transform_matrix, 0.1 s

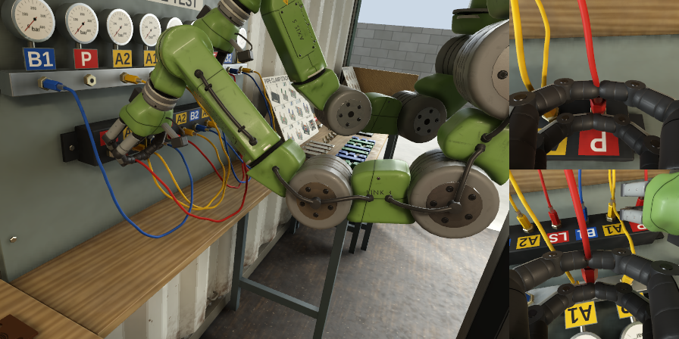R 611 116 363, 57 12 -81, 0 99 15, 0, tips 18 -11 130, 18 1 130, -18 6 133, -18 -5 133. L 660 231 210, 55 -4 -83, 7 100 0, 0, tips 19 10 129, 18 -3 129, -18 -5 133, -18 4 132. Base. Camera 176 708 452, 37 -86 -36, -90 -43 10
right matrix: -0.820 0.002 0.572 0.611 0.087 0.989 0.122 0.116 -0.566 0.150 -0.811 0.363; gripper: 0.000; thumb: 0.018 -0.011 0.130; index: 0.018 0.001 0.130; middle: -0.018 0.006 0.133; ring: -0.018 -0.005 0.133
left matrix: -0.831 0.069 0.553 0.660 0.059 0.998 -0.035 0.231 -0.554 0.003 -0.833 0.210; gripper: 0.000; thumb: 0.019 0.010 0.129; index: 0.018 -0.003 0.129; middle: -0.018 -0.005 0.133; ring: -0.018 0.004 0.132
base: 0.000 0.000 0.000

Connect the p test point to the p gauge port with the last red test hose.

right matrix: -0.821 0.002 0.571 0.612 0.088 0.989 0.122 0.116 -0.564 0.151 -0.812 0.362; thumb: 0.018 -0.006 0.128; index: 0.018 -0.006 0.126; middle: -0.018 -0.008 0.125; ring: -0.018 0.007 0.126
left matrix: -0.834 0.023 0.551 0.669 0.022 1.000 -0.009 0.233 -0.551 0.005 -0.835 0.209; gripper: 0.001; thumb: 0.019 -0.007 0.117; index: 0.018 0.024 0.107; middle: -0.018 0.026 0.104; ring: -0.018 -0.026 0.104
